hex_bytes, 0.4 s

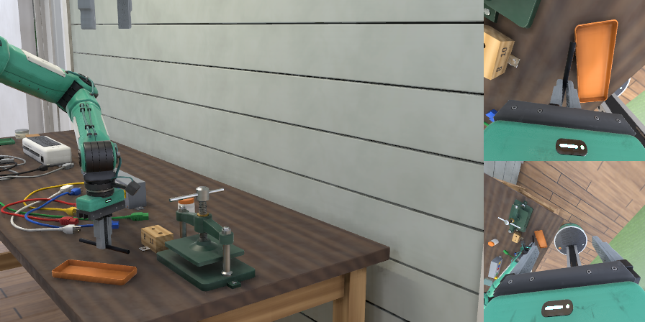R -213 -3 989, 0 100 0, -27 0 -96, 110. L -331 505 1360, 0 100 1, -55 1 -84, 9. Camera 560, 0 22 97, 100 1 0

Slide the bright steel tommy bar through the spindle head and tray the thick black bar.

7FC8067FF80080080100093CA828397FD80B4FBFFD
